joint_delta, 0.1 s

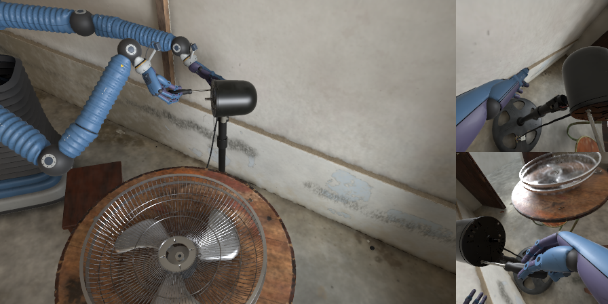R joints 72 40 -29 102 22 -110 147, 915 -414 838, 79 15 -59, -19 -86 -47, 16, tips 14 25 144, 24 53 142, 6 60 143, -9 35 58. L joints 106 -14 -91 24 107 -42 72, 1046 -357 763, -11 -87 -49, -88 -15 45, 5, tips 62 -120 84, 26 -137 132, -5 -143 138, -21 -132 135. Torso joints 125. Camera 765 -1476 1616, 23 65 -73, 96 -29 5

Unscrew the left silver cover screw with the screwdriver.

R524509441501441486461485t503525498i498491496m500484491r500499500 L500500500500500500500501t500499500m500500500r500499500
